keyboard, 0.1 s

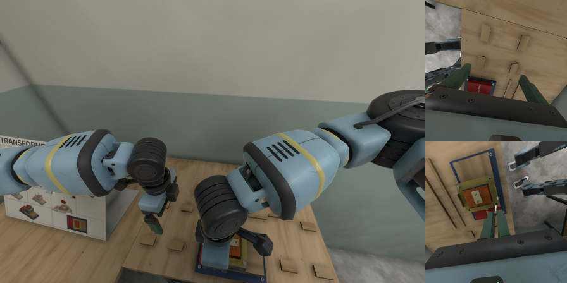R 13 438 128, 1 100 0, -16 0 -99, 8. L -135 433 228, 0 100 0, 15 0 99, 106. Head 0 38. Camera 565, 0 62 79, 100 0 0

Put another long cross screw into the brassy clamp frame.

R> d1 f2 s1 x3
